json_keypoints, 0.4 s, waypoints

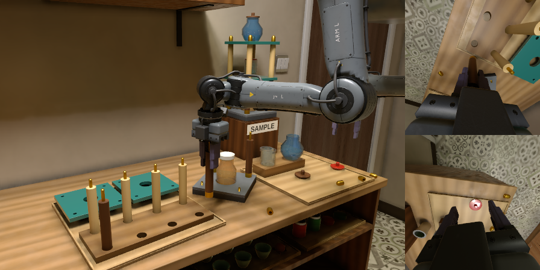R 300 -300 943, 0 0 -100, -95 -31 0, 72. L 257 395 966, 0 0 -100, 95 32 0, 23. Base. Camera -466 886 1292, 81 -52 -27, -54 -84 1
{"right": {"points": [300.1, -300.3, 1063.4, 343.7, -285.7, 943.4, 256.5, -314.3, 943.3]}, "left": {"points": [257.0, 394.8, 1086.1, 277.2, 401.9, 966.1, 236.5, 388.2, 966.1]}, "base": [0.0, 0.0, 0.000]}

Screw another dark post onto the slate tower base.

{"right": {"points": [300.3, -300.4, 1063.5, 344.0, -285.8, 943.5, 256.7, -314.2, 943.4]}, "left": {"points": [271.2, 291.9, 1088.7, 275.6, 300.8, 968.7, 267.2, 282.5, 968.7]}, "base": [0.0, 0.2, 0.000]}
